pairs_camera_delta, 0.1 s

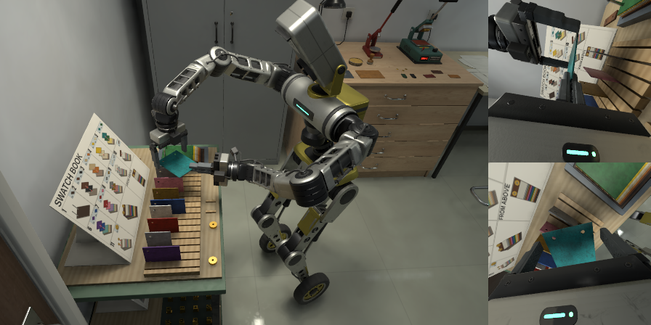R -252 -21 1160, -5 76 65, 64 -48 60, 110. L -173 16 1142, -100 -9 3, -5 76 65, 2. Base. Camera 915, 5 -76 -65

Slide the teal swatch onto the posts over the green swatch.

R: position x=-1 y=+2 z=+3 rotation rx=+0.0 ry=+0.1 rz=-0.1 | L: position x=+0 y=+0 z=+0 rotation rx=+0.1 ry=+0.0 rz=+0.0 grip=-2 | base forward=+0 left=+0 turn_left=+0.0
